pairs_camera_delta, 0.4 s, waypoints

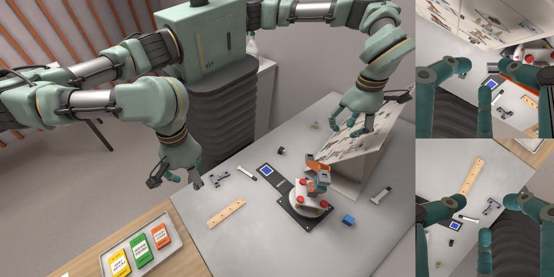R -47 98 485, 14 68 72, -56 -55 63, 50, tips 0 -33 146, 29 16 146, -29 17 146. L 437 -32 588, 16 69 71, 24 67 -70, 37, tips 0 27 146, 23 -13 147, -23 -13 146. Base. Camera 725, -14 -68 -72

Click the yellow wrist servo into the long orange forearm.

R: position x=+0 y=+0 z=+0 grip=+1 thumb thumb_x=+0 thumb_y=+0 thumb_z=+0 index index_x=+0 index_y=+0 index_z=+0 middle middle_x=+1 middle_y=-1 middle_z=+0 | L: position x=+63 y=-88 z=+120 rotation rx=-3.3 ry=-17.6 rz=-17.5 grip=+1 thumb thumb_x=+0 thumb_y=+0 thumb_z=+0 index index_x=+0 index_y=+0 index_z=-1 middle middle_x=+0 middle_y=+0 middle_z=+0 | base forward=+0 left=+0 turn_left=+0.0
